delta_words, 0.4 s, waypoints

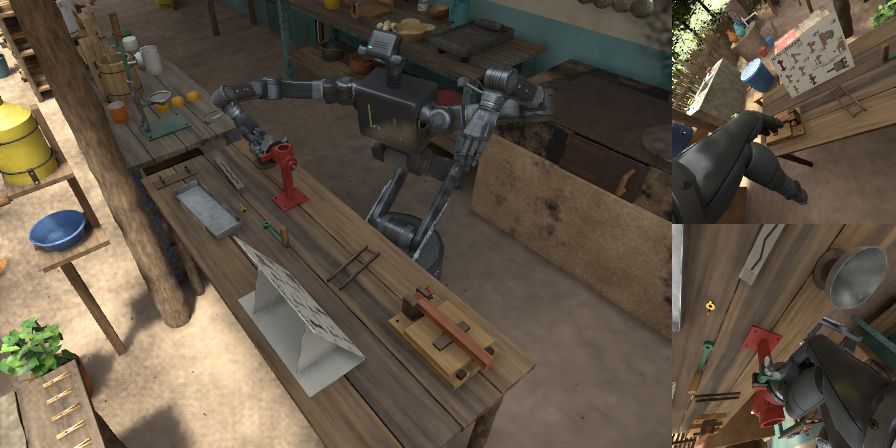R -343 951 1507, 60 34 -73, 13 86 50, 0, tips 21 44 80, 16 54 126, 6 44 75, -10 40 66, -22 39 60. L 348 773 1131, 0 100 0, 62 0 78, 96, tips 15 12 123, 21 -106 124, 4 -106 125, -13 -107 122, -28 -104 102. Base. Camera 1171, -3 67 74, 100 5 0

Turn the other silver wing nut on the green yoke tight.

R left 4 up 3 near 3 tipaway 0t500500500i502485495m500500500r500500500l500500501 L right 0t500500500 B499500500
